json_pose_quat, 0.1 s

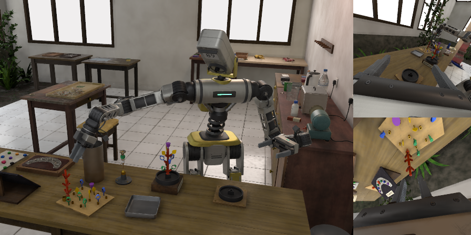R 331 -717 1004, 28 -49 -82, 87 49 0, 31. L 377 148 1023, 29 -95 -9, -96 -30 0, 110. Base. Camera 1675 -481 1649, -93 14 -33, 14 99 2
{"right": {"position": [0.331, -0.717, 1.004], "rotation": [0.255, 0.480, 0.826, -0.151], "gripper": 0.031}, "left": {"position": [0.377, 0.148, 1.023], "rotation": [0.401, 0.594, -0.438, 0.543], "gripper": 0.110}, "base": [0.000, 0.000, 0.000]}

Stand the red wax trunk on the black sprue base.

{"right": {"position": [0.334, -0.727, 0.993], "rotation": [0.257, 0.480, 0.825, -0.153]}, "left": {"position": [0.380, 0.146, 1.017], "rotation": [0.401, 0.595, -0.438, 0.543]}}
